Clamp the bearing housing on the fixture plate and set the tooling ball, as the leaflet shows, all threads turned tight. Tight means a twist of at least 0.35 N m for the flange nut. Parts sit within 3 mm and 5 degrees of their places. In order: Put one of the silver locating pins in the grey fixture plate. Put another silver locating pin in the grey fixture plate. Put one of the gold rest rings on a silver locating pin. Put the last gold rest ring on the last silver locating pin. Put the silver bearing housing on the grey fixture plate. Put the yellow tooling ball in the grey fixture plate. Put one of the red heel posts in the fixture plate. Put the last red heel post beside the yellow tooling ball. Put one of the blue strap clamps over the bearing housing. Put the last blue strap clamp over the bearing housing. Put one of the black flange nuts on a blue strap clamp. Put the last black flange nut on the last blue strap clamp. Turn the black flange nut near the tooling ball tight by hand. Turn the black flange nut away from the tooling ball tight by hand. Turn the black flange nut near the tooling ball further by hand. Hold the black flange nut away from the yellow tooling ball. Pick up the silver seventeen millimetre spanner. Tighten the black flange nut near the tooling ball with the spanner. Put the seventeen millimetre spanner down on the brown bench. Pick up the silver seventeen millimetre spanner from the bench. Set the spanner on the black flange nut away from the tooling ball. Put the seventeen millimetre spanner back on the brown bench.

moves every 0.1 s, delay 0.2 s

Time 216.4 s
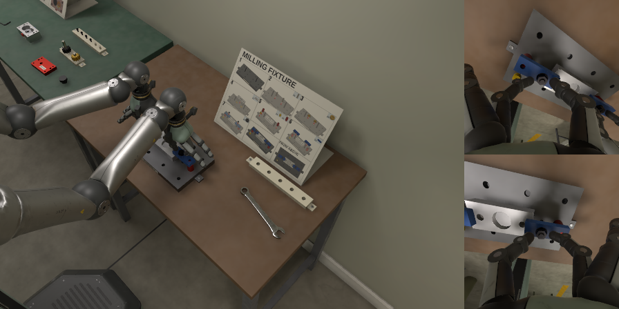C554 R455764450500600500592500461024t500478645i523602629m500520646r477602629e409713372 L427764477501600500598499481025t500523645i523397629m500480646r477397629e348711435

R499499499500448500500t500505500 L499499498500448501500t500494500
R499500499500465500500t500504500m500496500 L499500499500465501500m500504500
R499502499500486500500t500503499i500500501m500496499 L499502499500486500500t500498499r500501501
R499502499500498500500t500505498i500497503m500492497r500494505 L499502499500498500500t500495498i500505504m500506498r500505504
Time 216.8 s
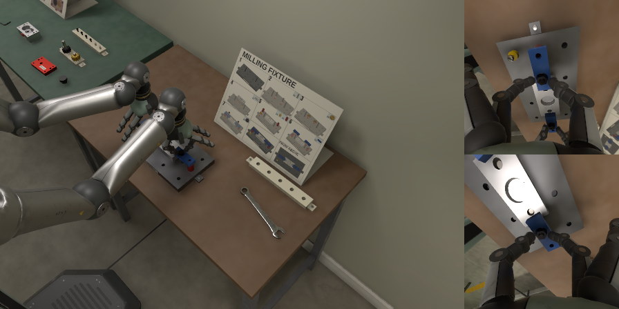C554 R455764450500600500591500542019t500481645i523602629m500518646r477602629e409713373 L427764477501600500580500559020t500519645i523397629m500482646r477397629e351709435

R499501499500505500500t500506498i500494505 L498501499500505500500t500496498i500506505r500506505
R500500499500523500500i500494505r500494505 L498499500500523500500t500494498i500506505m500507498r500506505
R500500499500544500500i500494505r500494505 L498499500500543500500i500506505r500506505
R499500499500554500500i500494505r500494505 L498499500500553500500i500506505m500506498r500506505
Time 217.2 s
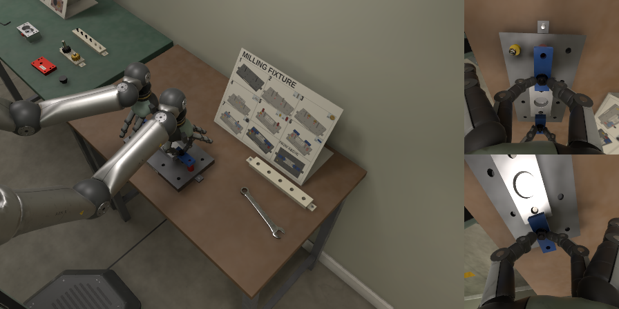C554 R455765450500600500586500550015t500483645i523600631m500515646r477599632e409713373 L427765477501600500574499567015t500517645i523401632m500485646r477401632e352708435

R499500499500556500500i500493505r500493505 L499499499500555499500i500507505r500507505
R499500498499556499500i500493505r500496503 L499499499500555499500i500506504
R499500498499555499500 L498499500500554499500r500502502
R499500499500555500500i500496503r500498501 L498499500500555499500i500504502r500503502
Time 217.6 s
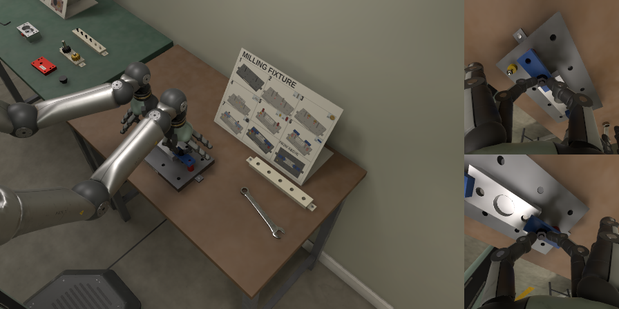C554 R455765450499600501598501479014t500483645i523593637m500515646r477592638e409714372 L427765477500600500600500499013t500517644i523407637m500486646r477407637e349711435

R499500499500555500500r500500499 L499499500500555499500i500504502r500503502
R499500499499554500500i500499500r500501500e502495505 L499499500500554500500i500504502r500502501
R499500499499555500500i500503498r500497501 L499499500500555500500t500494498i500505502
R499500499499555500500i500503498r500494503 L499499500500555499500i500504502r500501500
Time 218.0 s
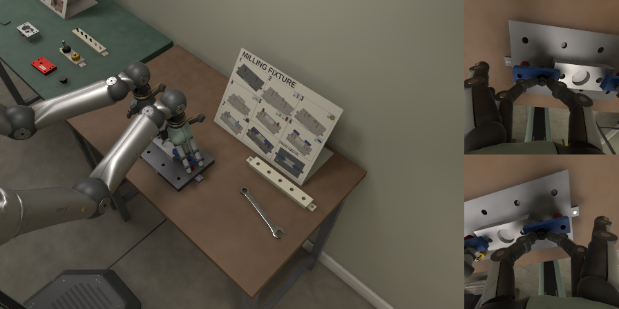C554 R455765450500600501550501413015t500483645i523588641m500515646r477589640e409713373 L427765477500600500567499425013t500517645i523413641m500486646r477412640e347712434

R498500499499555500500i500499500m500493498 L499499500500554499500r500502501
R498500499499555500500i500499500r500495503 L499499500500555499500r500503502
R498499499499552499500t500505499m500495499 L499499500500553499500t500496499m500504499e507492508
R498500499499535499500t500502499i500502499m500498499r500501500 L499499500500535500500t500498500m500502500r500501500
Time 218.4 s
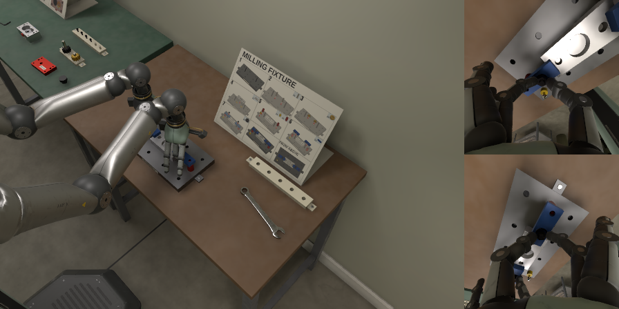C554 R455765450499600501469501405015t500483645i523589640m500515646r477585642e410711376 L427765477500600500489500401013t500517644i523418643m500486646r477414641e347712435

R498500499499514500500t500500499i500501500m500501500r500502498 L499498500499514500500t500501500m500499500r500499499
R499498499t500499500 L499497500499502500500
R499496498500495500500t500499500m500501500 L499496499500495500500t500501500m500499500r500498499
R499496498501476500500t500499500m500501500 L500496499500476500500m500499500
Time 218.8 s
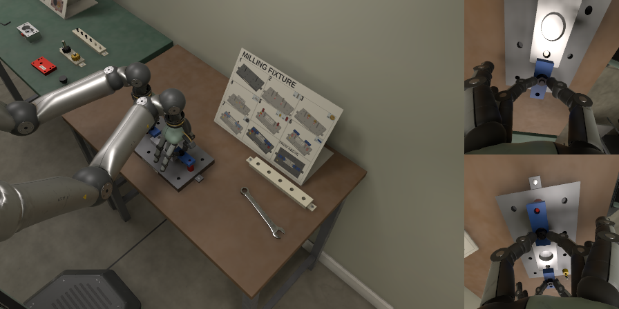C554 R455765450500600500425501434016t500482645i523590639m500516646r477584642e410708379 L427765477500600500440500420015t500517645i523418643m500485646r477416642e348711437

R499497498500456500500t500498500m500503500r500501500 L499497499500456500500t500503500m500497500
R500498499500447500500m500502500 L499498499500447500500
R500499499501446500500t500497500i500504497m500502500r500505498 L498500499500446500500i500498499r500499499
R500500499501446500500i500507495r500510494 L499499499501446500500i500489494m500498500r500492495
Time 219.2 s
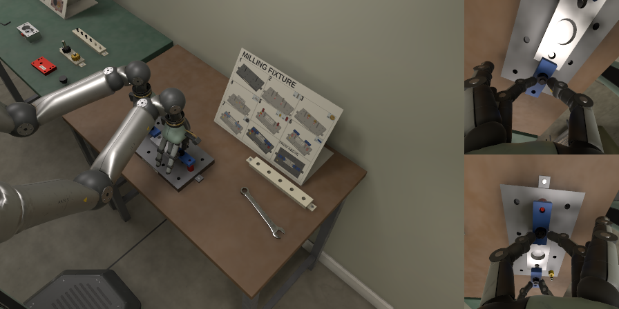C554 R455764450500600500452500412019t500481645i523589640m500517646r477585641e411710376 L427764477500600499471500404017t500519645i523418643m500484646r477414641e348711436

R500499499501445500500i500507495m500502500r500513491 L499499499501445501500t500501500i500486492r500488492
R499498499501445500500i500507494r500511492 L499499499500445501500i500487491m500498501r500488491
R499499499500445500500i500505495m500501501r500508494 L498499499500445500500t500501500i500490493r500492493
R500499500500445500500r500505496 L498499499500445500500i500496496r500495495
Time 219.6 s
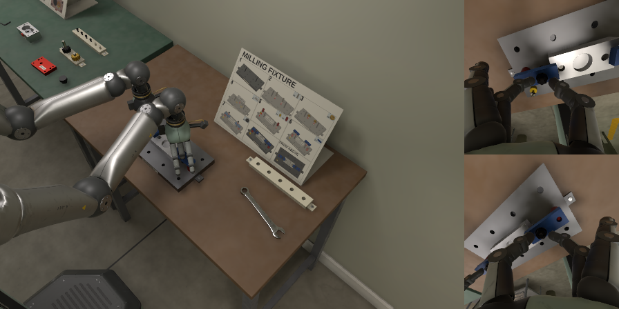C554 R455764450500600500533500406023t500478645i523595636m500519646r477594636e410713373 L427764477500600500551500414022t500521645i523409639m500481646r477407637e347713435

R499499500501446501500 L499499499500446501500i500492493r500496497
R499499500501445501500i500505496 L500499499500445501500
R499499499501445500500t500501500i500507494m500498500 L499499499500446501500t500498500i500494495m500502500
R499499499501445500500t500505500m500495500 L499499498500446501500t500495500m500506500
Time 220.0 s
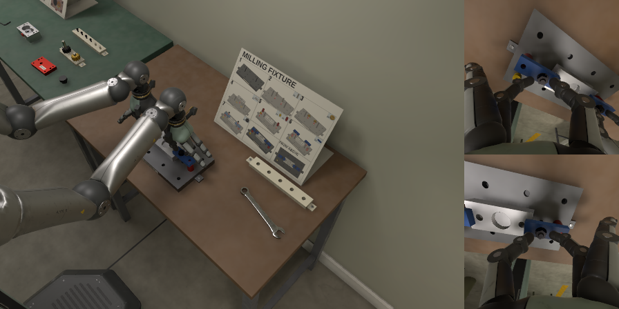C554 R455764450500600500592500461025t500478645i523595635m500520647r477602630e409714372 L427764477501600499598499481025t500522645i523403634m500480647r477399630e348712435

R499499499500448500500m500494500 L500499498501448500500
R499500500500466500500t500505500m500496500 L499501498501465500500t500497499m500504498
R499502499500486500500t500503499i500502498m500495498 L499502499500485501500t500494498i500503502m500509497r500503503
R499502499t500506498i500499501m500490496r500497503 L498501500500497501500t500494498i500506505m500509497r500506505
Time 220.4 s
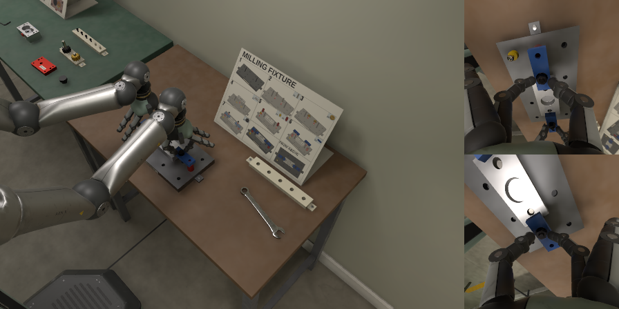C554 R455764450500600500591500542018t500481645i523600632m500517647r477602630e409713373 L427764477501600500581499559017t500519645i523398629m500484647r477397629e352709435

R499501499500505500500t500505498i500496504r500494505 L498500499500505500500i500506505m500508498r500508506
R499500499500524500500i500494505r500492506 L498500500500524500500i500506505r500506505
R499500499500544500500i500494504m500492498r500493505 L498500500500544500500i500506505r500506505
R499500499500553500500i500495504r500494505 L498500500500553499500i500507505r500507505
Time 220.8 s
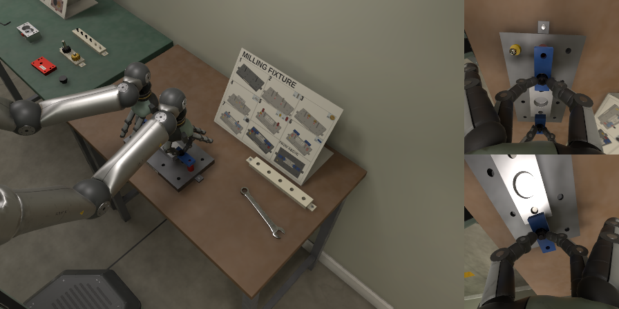C554 R455765450500600500586500550013t500483644i523598633m500514646r477600632e409713373 L427765477500600500574500567014t500517644i523402633m500486646r477403634e353708435

R499500498500555500500i500496503r500493504 L498500500500556499500r500504503
R499500498499555500500i500495503r500493504 L498500501500556499500
R499500499499554500500i500498501 L499500501500555500500i500503502r500501501
R499500499499555499500r500494503 L499500501500555500500i500503502r500501500
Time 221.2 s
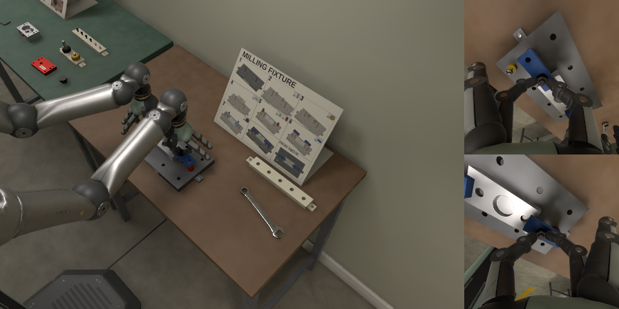C554 R456764450500600501598500479012t500484644i523592638m500513646r477591638e409714372 L427765477500600500600500500014t500517644i523410639m500486646r477410639e349711435

R498500499499554499500i500497501r500495503 L499500500500555499500
R498500499500554500500e501496505 L499500500500555499500
R498500499500554500500i500495503 L499500500500554499500r500503502
R498500500499554500500i500495503 L500500500500554499500r500506503
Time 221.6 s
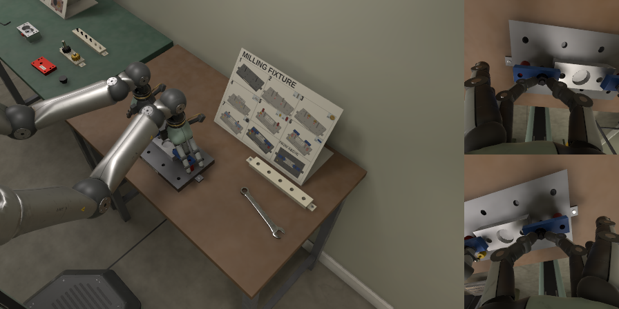C554 R455765450500600500549500413012t500484644i523589640m500513646r477584642e410713373 L427765477500600500566500425013t500517645i523413641m500486646r477411640e347712435

R499500500499555500500 L500500500500555499500
R499500500499555500500e501490512 L500499500500555500500
R498500500499552500500t500503499m500495498 L500499499500552500500t500496499m500505498r500502501
R499500500499535500500t500501499i500501500m500498499 L500500499500535500500t500498499m500502499r500499500
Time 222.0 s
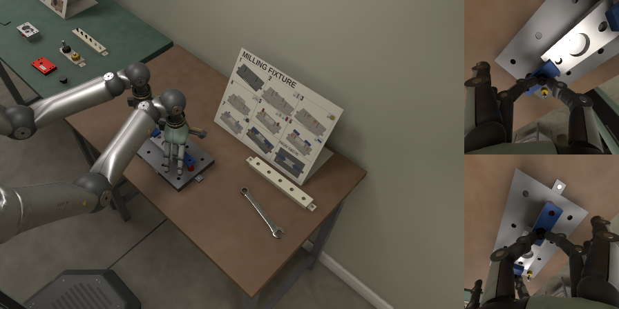C554 R455765450500600501468501405012t500484644i523583643m500513646r477582643e410710376 L427765477501600500488500401013t500517645i523413641m500486646r477416642e347713435

R499500499500515500500t500499500i500501499m500501500 L499500499499515500500t500501500m500499500
hold
R499499499t500499500m500501500 Lt500501500m500499500
Rt500499500m500501500 Lt500501500m500499500
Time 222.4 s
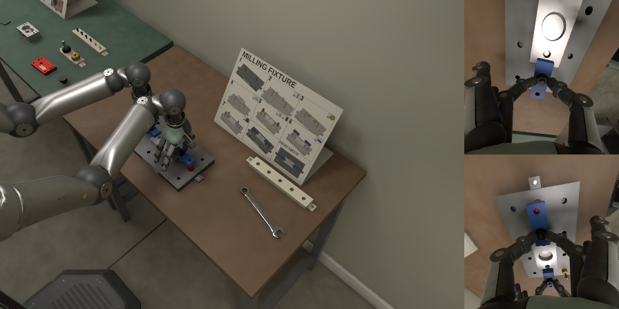C554 R455765450500600501425500434013t500483644i523583643m500514646r477582643e410708379 L427765477500600500440500420015t500518645i523413641m500485646r477416642e348711436

Rt500497500m500503500 Lt500503500m500497500
Rt500496500m500503500 Lt500504500m500497500
Lt500503500i500499499m500497500r500498499
Ri500508495m500503500r500509495 Lt500501500i500492494m500497500r500490494
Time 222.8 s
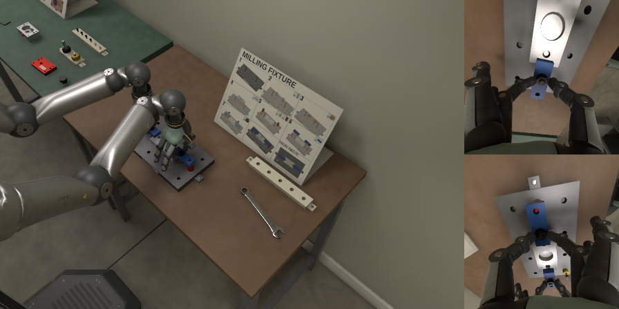C554 R455765450500600501425500434018t500481644i523583642m500516646r477582643e410708379 L427765477500600499440499420019t500520645i523413641m500483646r477416642e348711436

R499497499500499500500i500512493m500503500r500514492 L499497499501499499500i500490493r500488492
R499495499500495500500t500500501i500512492r500513491 L499496499501495500500i500488491r500487490
R500496499500477499500i500510493r500511492 L499497500500477500500i500491493r500492493
R500498498500457499500i500509493r500509493 L499497500500457500500i500494495r500492493
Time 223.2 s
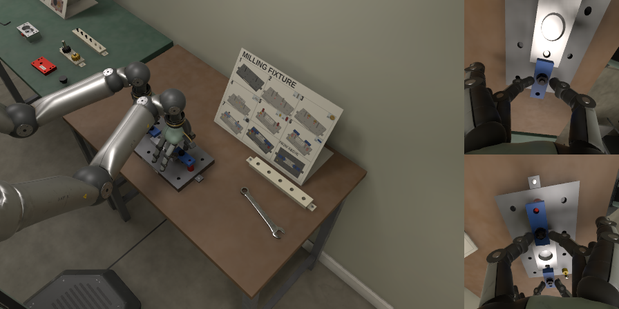C554 R455764450500600501426500433024t500478644i523591638m500519646r477591638e410708379 L427765477501600500441500419024t500522645i523406636m500480646r477406636e348712436

R499499498500447500500 L499499499500447500500i500496497r500494495
R500499498501445500500r500503497 L499499499500445500500r500494495
R500499499501446500500 L498499499500446500500i500499499
R500499499501446500500i500501499r500501499 L498499499500446501500
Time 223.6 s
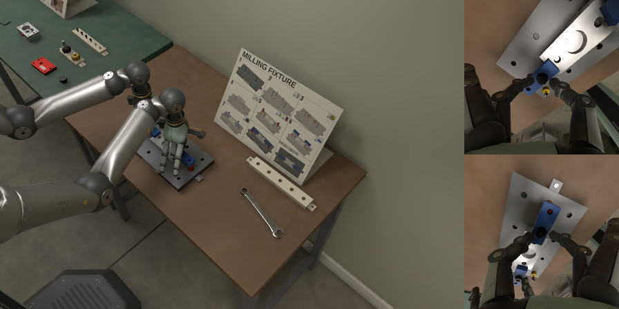C554 R455764450500600500482500402024t500478645i523601630m500520647r477602630e411710376 L427764477501600500502500400025t500522645i523398630m500480646r477401633e347713435

R499499499500445500500r500504496 L499499499500446501500
R499499499500446500500r500504496 L499499499500446500500r500499499
R500499500501446501500 L499499499500446500500
R499499500501445501500 L499499499500445501500e506494502
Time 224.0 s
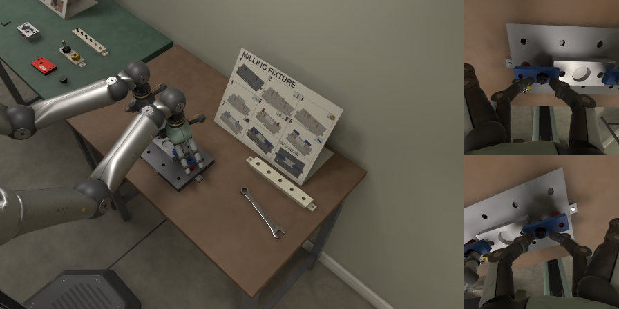C554 R455764450501600500561500421024t500478645i523602629m500520647r477600631e410713373 L427764477501600499575499434025t500522645i523398630m500480646r477398630e347712435

R499499500501445500500 L499499499500445501500
R499499499501446500500t500502500m500499500r500503497 L499499498500445501500t500499500m500501500
R499499499500446500500t500505500m500495500 L499499498500445501500t500495500m500504500
R499499499500448500500t500505500 L500499499500448501500m500505500
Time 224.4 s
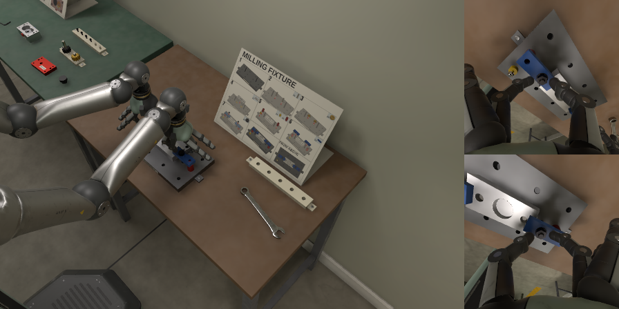C554 R456764450500600500600500492024t500478645i523602629m500520647r477600632e409714372 L427765477501600499599499512025t500522645i523398629m500480646r477399630e349711435

R499501500501465500500t500502500m500498500 L499501499500465500500t500495500
R499503499501486500500t500504498i500498502m500495498r500502498 L499501499501486500500t500498499m500504499r500499499
Rt500506498i500494505m500492497r500499501 L498501499500498501500t500495498i500505504m500508497r500502502
R499500499500504500500i500494505r500497503 L498500499500505501500i500506505m500508497r500505504
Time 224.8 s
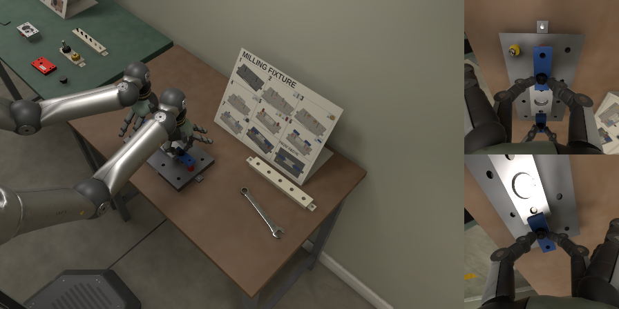C554 R456764451500600501586499552016t500482645i523602629m500516647r477599632e409713373 L427765477501600500573499568016t500518645i523398629m500484646r477399630e353707435

R500499499500524500500t500504499i500494505m500494498r500496503 L498500499500524500500i500506505r500507505
R500499499499544500500i500494505r500496503 L498500500500544499500t500495499i500506505r500507505
R499500499499553500500t500505498i500493505m500494498r500497502 L498500500500553499500i500506505r500507505
R499500499500555500500r500495503 L498500500500555500500i500507505r500507504
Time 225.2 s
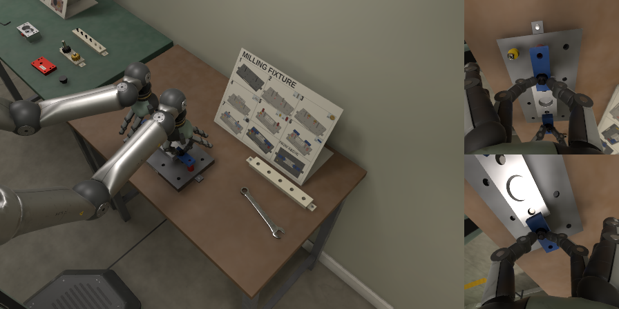C554 R455765450500600501595500531013t500483644i523596635m500514646r477595636e409714372 L427765477500600500587500549014t500517644i523403634m500485646r477405635e352708435

R499499499500555500500r500495503 L498500500500555500500r500507504
R499499499499554500500i500496503r500495503 L499500501500555499500i500503502m500506498r500506504
R499500499499554499500t500505499i500495503r500494503 L499500501500555499500i500503502r500506503
R499499499499555499500 L499500500500556499500
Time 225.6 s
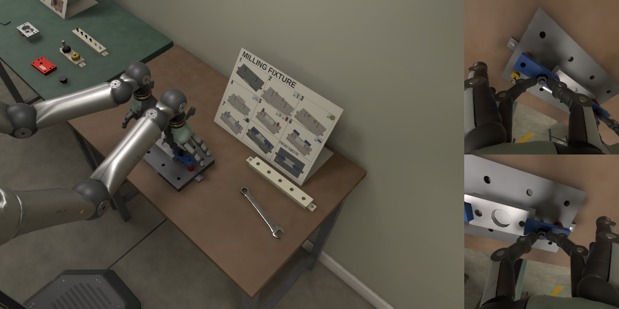C554 R455765450499600501586501450013t500484644i523590639m500514646r477590639e409714372 L427765477500600500595500469014t500517645i523411640m500485646r477413640e349711435

R499499499500554500500i500499500r500495503e501496504 L498500499500555499500
R499499499500555500500i500499500r500496502 L499500500500555499500
R498500498499555500500i500498501m500493498 L499500500500555500500
R498500499499555500500 L499500500500555500500
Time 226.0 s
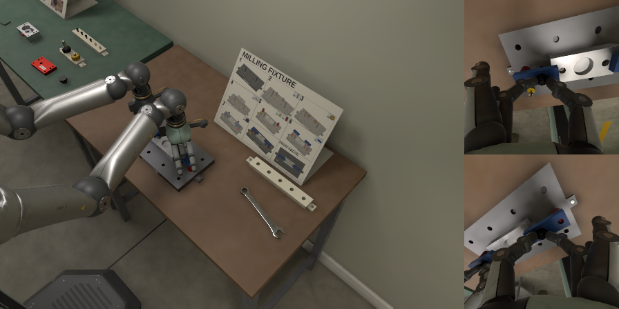C554 R455765450500600501521501402013t500484645i523586642m500514646r477584642e409712373 L427765477501600500540500409012t500516645i523413641m500486645r477419643e347712434

R498500499499554500500i500497501m500495498 L499500500500555499500
R498500499499552500500t500504499i500499501m500496499r500501500 L499500500500552499500m500504499
R498500499499535500500t500502499i500501500m500498499 L499499500500535500500t500498500m500502500
R499499499499515500500t500499500i500502499m500501500r500499500 L499499500499515500500t500501500m500499500
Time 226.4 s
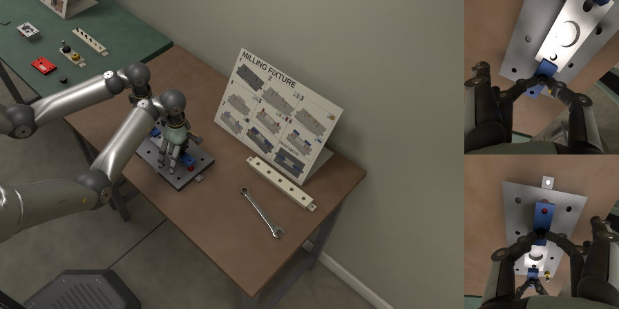C554 R455765450500600501442501419012t500484645i523582643m500513646r477581643e410709377 L427765477501600500459500409012t500516645i523413641m500486645r477419643e347712435

R499498499500502500500r500499500 L499498499499502500500
R499496499500495500500t500499500m500501500 L499497499500495500500t500501500m500499500
R499496499500477500500t500499500m500501500 L499497499500477500500t500501500m500499500
R499497499500456500500t500497500m500503500 L499498499500457500500t500503500m500497500
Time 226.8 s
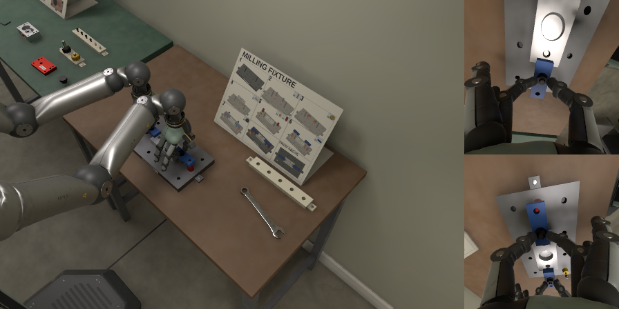C554 R455765450500600501426500433015t500482645i523584642m500515646r477581643e410707379 L427765477500600499441500419015t500518645i523413641m500485646r477419643e348711436

R499499498501446500500t500496500i500507496m500504500r500509495 L499498499500446500500i500499499r500499499
R500499498501446500500i500512492m500504501r500512493 L499498499501445500500t500503500i500492494m500497501r500489494
R501499498501445500500i500513491r500513492 L499499499501445501500i500490493m500497501r500484491
R500498499501446500500i500511492m500502501r500511492 L499499500500446501500t500502500i500488491r500485491
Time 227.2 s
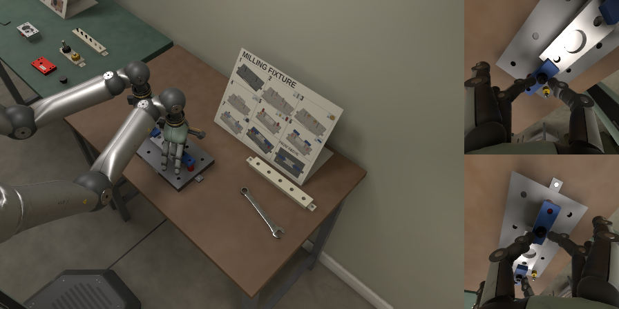C554 R455764450500600500481500402020t500479645i523588640m500518646r477585641e410710376 L427764477501600499502499400019t500520645i523413641m500483646r477418643e347712435

R499499500501446500500i500508494r500509494 L499499500500446500500i500491493m500498500r500490492
R499500500501445500500r500507495 L499499499500445500500i500494495r500494495e503498501
R499499500501445500500i500502498r500505496 L498499498500445501500m500499500
R499498499501446500500 L498499498500446501500i500498498
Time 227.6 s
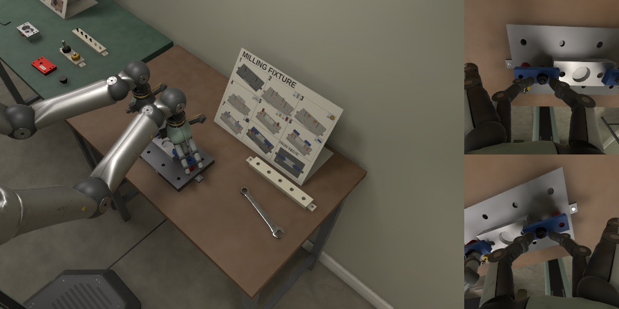C554 R455764450500600500569500427024t500478645i523602630m500520647r477600631e409713373 L427764477501600500582499443024t500522645i523399631m500480646r477402633e347712435

R499499499501445500500 L499499499500446500500
R499499499500446500500t500502500m500498500 L500499499500446500500t500498500m500501500r500499498
R499499500500446500500t500505500m500495500 L499499498500445501500t500495500m500504500
R499499500501448500500m500495500 L499499499500448501500
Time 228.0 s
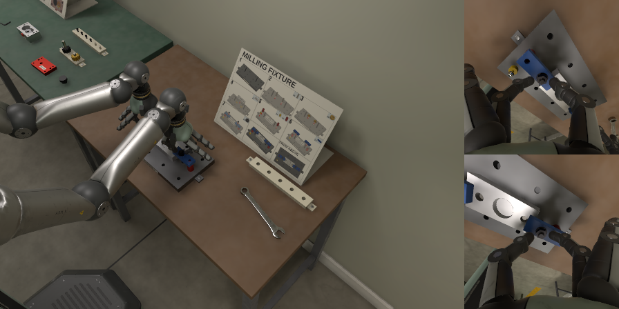C554 R455764450500600500600500492024t500478645i523600632m500520647r477600631e409714372 L427764477501600499599499512025t500522645i523398629m500480646r477398630e349711435

R499501499501466500500t500503499m500496499r500502498 L499501499500466501500t500495500m500504500
R499502499500486500500t500501500m500499500 L499501498500486501500t500497499i500501501m500504499r500497497
R499502499t500502499m500497499 L499501499500498500500t500494498i500506505m500508497r500499500
R499501499500504500500t500505499i500501499m500493498r500501499 L498500499500505500500t500496498m500506498r500502502
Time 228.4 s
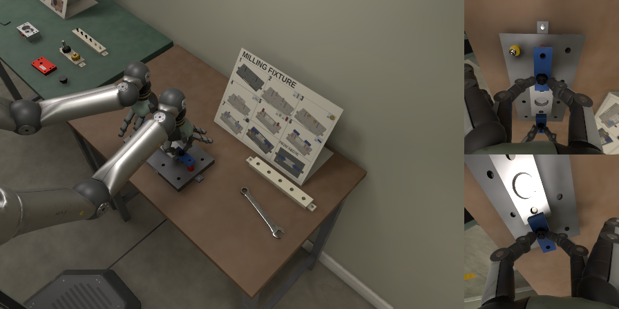C554 R455764450500600501586499552015t500482645i523600632m500515646r477600631e409713372 L427765477501600499573500568016t500517645i523397629m500484646r477402633e353707435

R499500499500524500500t500506498i500497502m500491497r500497502 L498500499500523500500t500496499i500506505m500506498r500503503
R500500499500544500500i500495504r500495504 L498500500501543500500i500506505r500505503
R500500498500553500500i500495504r500495504 L498500500501553499500t500495499i500506505
R499500498500555500500 L498500500500556499500i500507505m500506498r500502502
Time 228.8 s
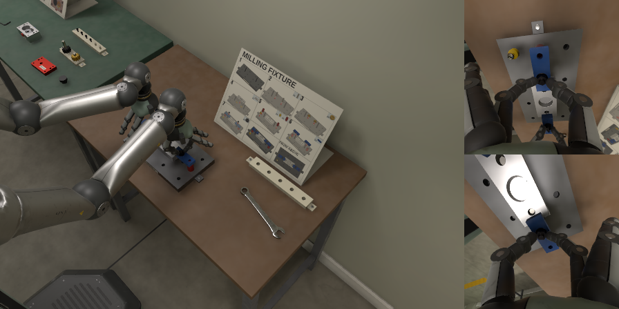C554 R456765451500600501598500521013t500483644i523595636m500514646r477595636e409713372 L427765477500600500591500541013t500517645i523404635m500486646r477405636e351709435

R499500499499555500500i500499500r500499500 L498500500500555500500t500495498i500504503
R499500499499555500500 L499500500500554500500r500499499
R499500499499555500500 L499500501500555499500i500502501
R498500499499555500500 L499500500500555499500i500500499r500502501
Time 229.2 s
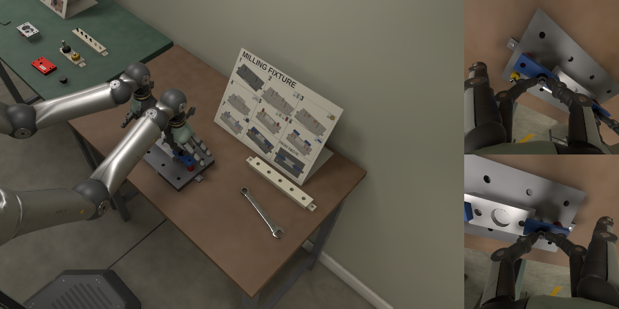C554 R456764450500600501587501450010t500485644i523591639m500512646r477591639e409713372 L427765477500600500595500469013t500516645i523410639m500486646r477409638e348711435

R498501499499555499500e501496505 L499499500500555500500i500500499r500504502
R498502499499555499500 L499499501500555500500i500503502
R498502499500555500500i500504497r500504497 L500500500500554499500i500507504r500504503
R498502500500556500500 L500500500500554499500r500505503
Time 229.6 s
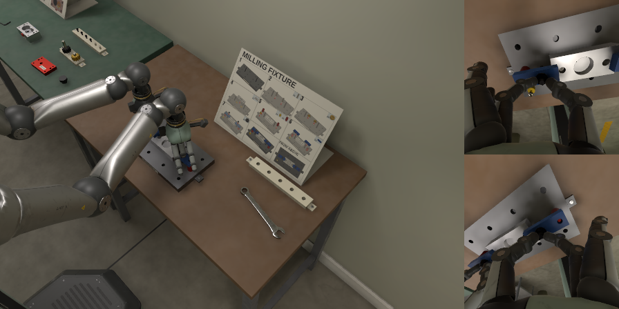C554 R456764450500600500511500401006t500486643i523587641m500510644r477587641e410712374 L427765477500600500530500405013t500516644i523411639m500486646r477413640e347712435

R497502500499555500500 L499499500500554499500i500503502r500503502
R497502501499552500500i500503498r500503498 L500499500499552500500t500496499i500501500m500505499r500500499e507492507
R498502500499535500500t500500501m500499500 L500500500499535500500t500499500i500499500m500502500
R499503500500516500500t500496501i500511492m500505501r500511492 L500501500500515500500t500501500i500499499m500500499r500497499
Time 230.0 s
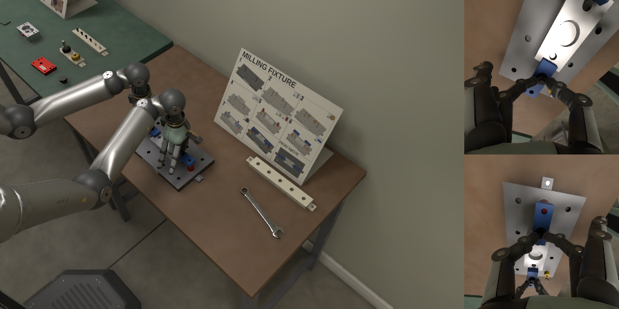C554 R455764450500600501442501419006t500486643i523587641m500510644r477587641e410709377 L427765477501600500459501409013t500516644i523416643m500486646r477416643e347712435

Rt500492501i500516488m500510502r500516488 L499501499500504500500m500499500r500499500
Rt500491501m500510502 Lt500501500m500498500r500499500
R499501499t500492501m500510502 Lt500501500
R499498499500500500500m500504501 Lt500503500m500497500r500496497
